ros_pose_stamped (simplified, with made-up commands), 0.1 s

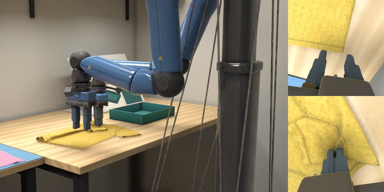R 468 2 26, 0 0 -100, 87 -49 0, 4. L 346 247 77, 1 0 -100, -100 -6 -1, 35. Base. Camera -564 1299 414, 52 -84 -17, -85 -53 0
right_pose: {position: {x: 0.4682, y: 0.0022, z: 0.0265}, orientation: {x: -0.862, y: -0.506, z: -0.001, w: 0.001}}
right_gripper: {position: 0.0040}
left_pose: {position: {x: 0.3460, y: 0.2474, z: 0.0775}, orientation: {x: -0.727, y: 0.686, z: -0.003, w: 0.003}}
left_gripper: {position: 0.0349}
base: {forward: 0.0000, left: 0.0000, turn_left: 0.000}

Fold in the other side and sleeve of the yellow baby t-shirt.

right_pose: {position: {x: 0.4566, y: 0.0078, z: 0.0262}, orientation: {x: -0.862, y: -0.507, z: 0.000, w: 0.002}}
right_gripper: {position: 0.0070}
base: {forward: 0.0001, left: 0.0000, turn_left: 0.000}
